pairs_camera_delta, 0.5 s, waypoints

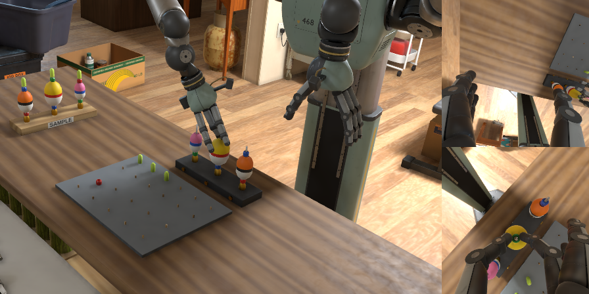R -1 -41 1555, 44 82 37, -4 43 -90, 11, tips 0 -14 145, 23 89 139, 0 14 147, -23 87 141. L 209 -48 1200, -8 88 47, -82 -32 47, 126, tips 0 76 145, 23 -74 147, 0 -74 147, -23 -74 147. Base. Camera 844, 8 -88 -46

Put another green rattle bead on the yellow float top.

R: position x=+0 y=+2 z=+1 rotation rx=+0.0 ry=+0.0 rz=+0.1 grip=+4 thumb thumb_x=+0 thumb_y=-3 thumb_z=+0 index index_x=+0 index_y=+0 index_z=+0 middle middle_x=+0 middle_y=+3 middle_z=+0 ring ring_x=+0 ring_y=+1 ring_z=-1 | L: position x=+0 y=+0 z=+0 | base forward=+0 left=+0 turn_left=+0.0
